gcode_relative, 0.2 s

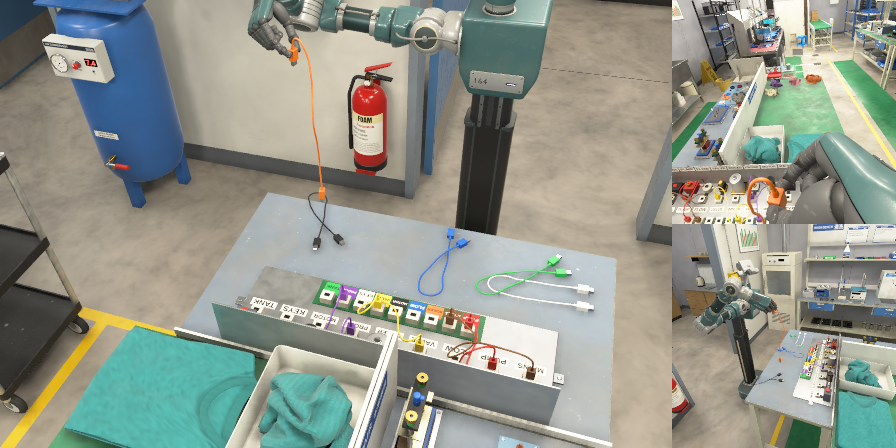R 444 -389 1367, 19 64 -74, 96 -27 1, 5, tips 16 33 124, 16 61 125, 7 45 63, -10 43 56, -22 42 51. Base. Camera 1566 133 2003, -68 -27 -68, -32 94 -5

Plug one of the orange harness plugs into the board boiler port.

G91 G1 X0.0 Y0.0 Z0.0 A0.0 B0.0 C0.0 S0.0
